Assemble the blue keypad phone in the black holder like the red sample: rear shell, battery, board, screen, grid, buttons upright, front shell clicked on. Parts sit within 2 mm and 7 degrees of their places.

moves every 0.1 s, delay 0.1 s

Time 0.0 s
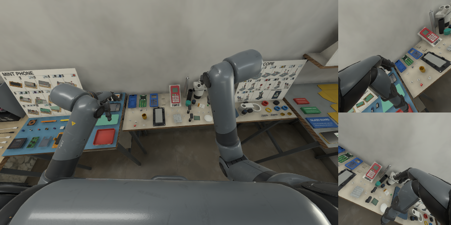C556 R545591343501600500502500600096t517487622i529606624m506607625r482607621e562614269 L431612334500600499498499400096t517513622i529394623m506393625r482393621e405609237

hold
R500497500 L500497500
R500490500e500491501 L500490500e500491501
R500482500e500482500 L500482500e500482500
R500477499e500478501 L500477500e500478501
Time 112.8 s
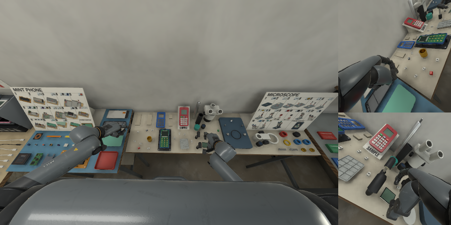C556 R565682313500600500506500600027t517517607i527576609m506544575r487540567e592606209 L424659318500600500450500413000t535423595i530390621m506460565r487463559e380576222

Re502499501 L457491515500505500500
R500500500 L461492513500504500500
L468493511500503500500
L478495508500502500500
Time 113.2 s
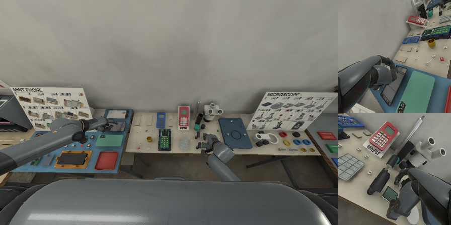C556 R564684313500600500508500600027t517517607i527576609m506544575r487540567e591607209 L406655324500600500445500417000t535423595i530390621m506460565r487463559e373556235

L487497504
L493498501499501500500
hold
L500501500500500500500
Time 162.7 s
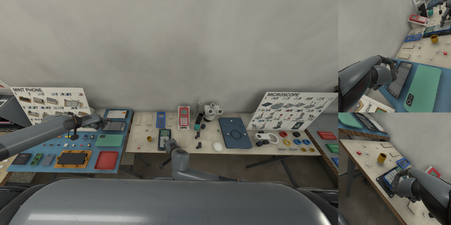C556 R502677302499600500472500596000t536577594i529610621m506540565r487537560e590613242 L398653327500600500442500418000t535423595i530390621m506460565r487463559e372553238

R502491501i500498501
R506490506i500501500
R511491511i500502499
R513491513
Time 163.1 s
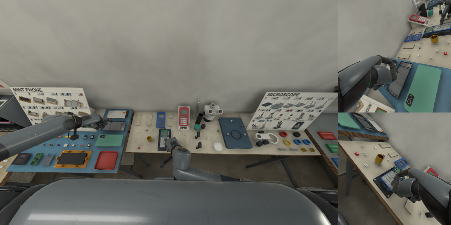C556 R504674304500600500472500596000t536577594i529608622m506540565r487537560e591612242 L398653327500600500442500418000t535423595i530390621m506460565r487463559e373553238

R513492512
R508495507
hold
hold
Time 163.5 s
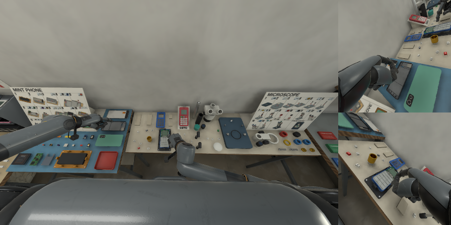C556 R508671308500600500472500596000t536577594i529610621m506540565r487537560e594610244 L397653327500600500442500418000t535423595i530390621m506460565r487463559e372553237

R500500500
R500499500
R501492500
R503483501
R511475502
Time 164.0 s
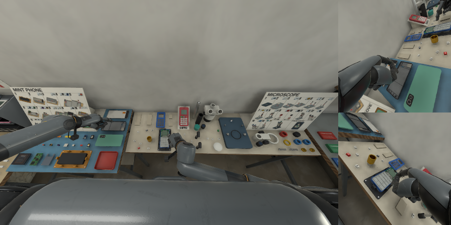C556 R508669308500600500472500596000t536577594i529610621m506540565r487537560e595610244 L397653327500600500442500418000t535423595i530390621m506460565r487463559e372553237

R521471504499501499500e520486503
R533475507
R542481510498501500500
R547489511498501500500
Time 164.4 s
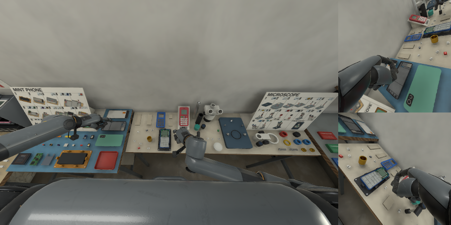C556 R519658310500600499473501596000t536577594i529610621m506540565r487537560e603604244 L398653327500600500442500418000t535423595i530390621m506460565r487463559e373553238

R548494511
R548497511499501499500e528463496
R549500511498501499500
R549500511498501499500
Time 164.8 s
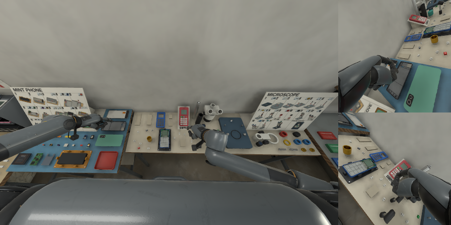C556 R540655315501600496474504596000t536577594i529610621m506540565r487537560e617589241 L397654327500600500442500418000t535423595i530390621m506460565r487463559e372553238

R549501511
R549501511498501499500
R549502511
R549503511499501500500
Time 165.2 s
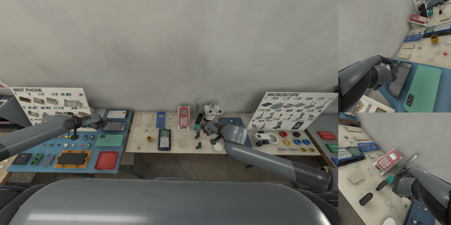C556 R562655320502600494475507597000t536577594i529610621m506540565r487537560e625573239 L397654327500600500442500418000t535423595i530390621m506460565r487463559e372553238

R549506510498501500500
R549510511
R546514511499500499500
R542522509499501499500
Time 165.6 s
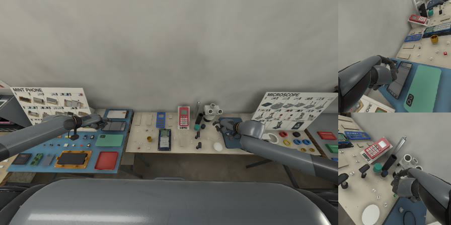C556 R583659324502600491476509597000t536577594i529610621m506540565r487537560e628562239 L397654327500600500442500418000t535423595i530390621m506460565r487463559e372553238

R538528508499501499500
R526531505
R514530504
R505523501
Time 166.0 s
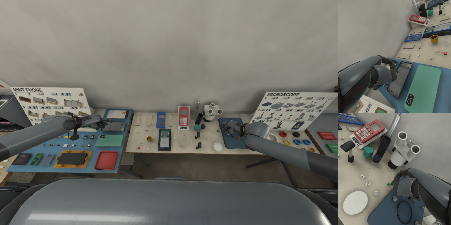C556 R597671327502599490476510597000t536577594i529610621m506540565r487537560e627565242 L397654327500600500442500418000t535423595i530390621m506460565r487463559e372553237

R502514500
R500507499
hold
hold
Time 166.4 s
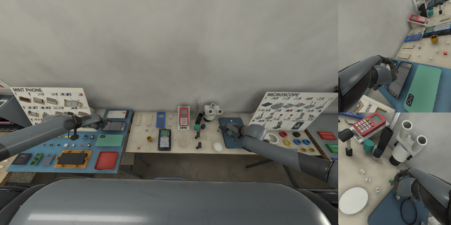C556 R598676328503599490476510597000t536577594i529610621m506540565r487537560e625571243 L397654327500600500442500418000t535423595i530390621m506460565r487463559e372553237

R500500500
hold
R500502499
R499504499499500500500
R499505499
R500505499
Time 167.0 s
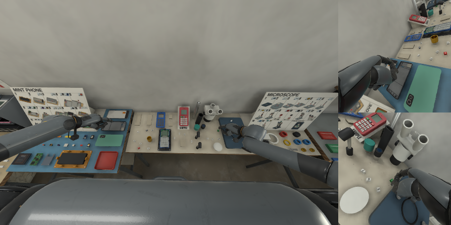C556 R598677327503599490476511597000t536577594i529610621m506540565r487537560e625571243 L397654327500600500442500418000t535423595i530390621m506460565r487463559e372553237

R500506499
R500506499
R500505499
R500505500
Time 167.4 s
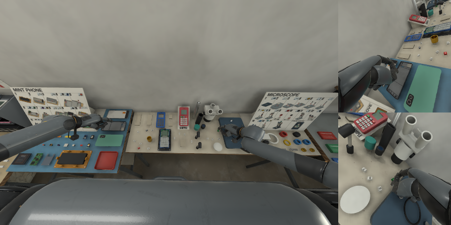C556 R598680327503599489476511597000t536577594i529610621m506540565r487537560e624573243 L397654327500600500442500418000t535423595i530390621m506460565r487463559e372553237

R500506500
R500500500
hold
hold
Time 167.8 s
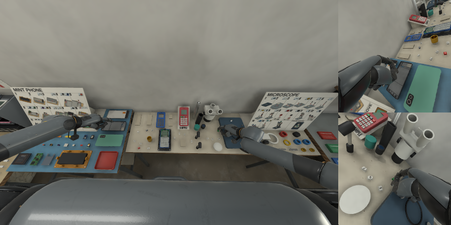C556 R598681327503599490476510597000t536577594i530610621m506540565r487537560e624574243 L398654327500600500442500418000t535423595i530390621m506460565r487463559e373553238

hold
hold
hold
hold
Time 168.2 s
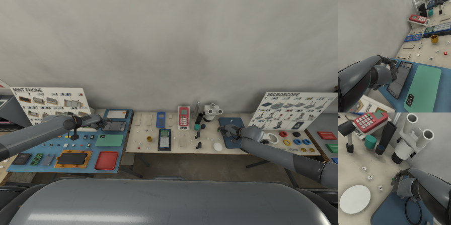C556 R598681327503599489476511597000t536577594i530610621m506540565r487537560e624574243 L397654327500600500442500418000t535423595i530390621m506460565r487463559e372553238

R500499500
R500499499
R500500498i500501500
R500501498
